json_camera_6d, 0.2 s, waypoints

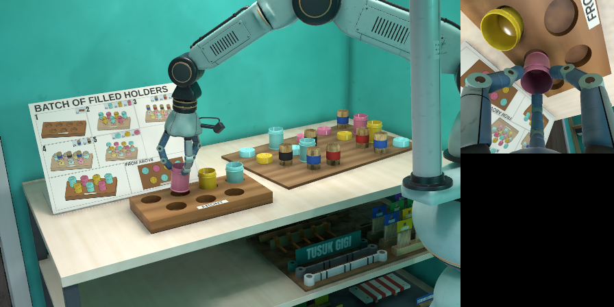R -125 31 1443, -9 93 37, -61 24 -75, 41, tips 0 -29 146, 24 14 146, -25 14 146. Base. Camera 602, -5 -94 -33
{"arm": {"position": [-0.125, 0.031, 1.443], "rotation": [0.784, 0.292, -0.547, -0.614, 0.243, -0.751], "gripper": 0.041, "thumb": [0.000, -0.029, 0.146], "index": [0.024, 0.014, 0.146], "middle": [-0.025, 0.014, 0.146]}, "base": [0.000, 0.000, 0.000]}

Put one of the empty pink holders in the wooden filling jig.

{"arm": {"position": [-0.126, 0.031, 1.445], "rotation": [0.785, 0.295, -0.544, -0.614, 0.254, -0.748], "gripper": 0.026, "thumb": [0.000, -0.019, 0.143], "index": [0.011, 0.006, 0.141], "middle": [-0.013, 0.007, 0.141]}, "base": [-0.001, 0.000, 0.000]}
